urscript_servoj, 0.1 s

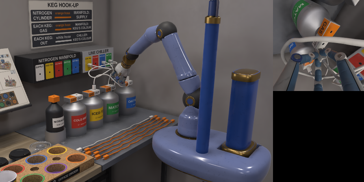R joints -3 24 -21 100 14 15 -16, 660 -170 246, 63 -24 -74, 75 -7 66, 8, tips 0 -8 143, 15 3 145, -12 6 145. Torso joints 581. Base. Camera -568 1346 702, 56 -79 -26, -81 -58 2
servoj([-0.0510, 0.4209, -0.3739, 1.7476, 0.2413, 0.2663, -0.2838])
rq_move(240)
set_thumb([0.000, -0.008, 0.143])
set_index([0.015, 0.003, 0.145])
set_middle([-0.012, 0.006, 0.145])
set_torso([0.581])
set_base([0.000, 0.000, 0.0000])

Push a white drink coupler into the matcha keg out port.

servoj([-0.0682, 0.4531, -0.3834, 1.7033, 0.2400, 0.2818, -0.2618])
rq_move(255)
set_thumb([0.000, -0.002, 0.139])
set_index([-0.005, -0.003, 0.134])
set_middle([0.005, -0.002, 0.135])
